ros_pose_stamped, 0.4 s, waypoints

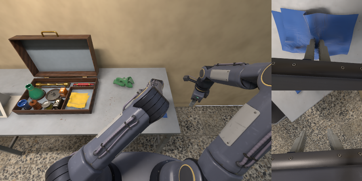R 448 -338 192, 0 0 -100, 87 -50 0, 50. L 494 -115 59, 0 0 -100, -2 -100 0, 9. Base. Head 0 52. Camera 49 -2 800, 62 0 -79, 0 -100 0
right_pose: {position: {x: 0.4480, y: -0.3376, z: 0.1922}, orientation: {x: 0.865, y: 0.501, z: -0.002, w: 0.000}}
right_gripper: {position: 0.0495}
left_pose: {position: {x: 0.4941, y: -0.1152, z: 0.0590}, orientation: {x: 1.000, y: -0.008, z: 0.000, w: 0.000}}
left_gripper: {position: 0.0094}
base: {forward: 0.0000, left: 0.0000, turn_left: 0.000}
head: {pan: 0.000, tilt: 0.901}

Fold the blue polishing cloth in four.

right_pose: {position: {x: 0.4480, y: -0.3376, z: 0.1920}, orientation: {x: 0.865, y: 0.501, z: -0.002, w: 0.000}}
left_pose: {position: {x: 0.4975, y: -0.1069, z: 0.1122}, orientation: {x: 1.000, y: -0.008, z: 0.000, w: 0.000}}
left_gripper: {position: 0.0054}
base: {forward: 0.0000, left: -0.0001, turn_left: 0.000}
